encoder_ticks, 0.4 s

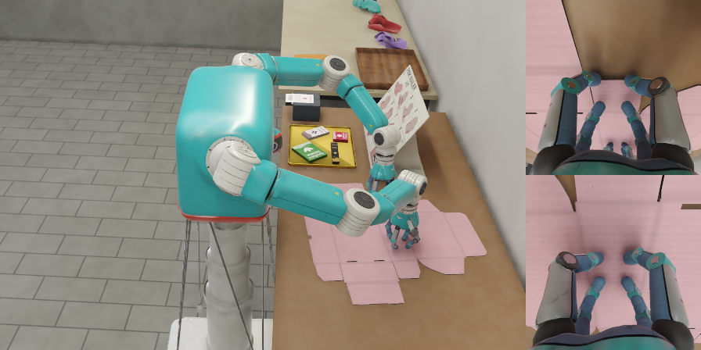R joints 69 17 -70 59 -109 80 94, 526 -74 15, 1 0 -100, -76 65 -1, 35, tips 0 -25 123, 25 0 123, 0 24 123, -24 0 123. L joints 76 40 -92 81 -87 57 103, 500 144 21, 1 -18 -98, 66 74 -13, 38, tips 0 27 125, 29 0 125, 0 -24 123, -24 0 123. Torso joints 465. Base. Camera 92 -1432 1174, 1 83 -56, 100 1 2
2830,2246,1253,2718,803,2962,3122,35,0,-25,123,25,0,123,0,24,123,-24,0,123,2914,2498,1000,2969,1056,2691,3225,38,0,27,125,29,0,125,0,-24,123,-24,0,123,465,0,0,2048

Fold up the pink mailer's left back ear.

2821,2237,1247,2701,799,2948,3115,39,0,-26,123,25,0,124,0,27,124,-27,0,125,2887,2553,1058,3010,1114,2637,3167,38,0,26,123,22,0,123,0,-25,123,-25,0,123,466,0,0,2048
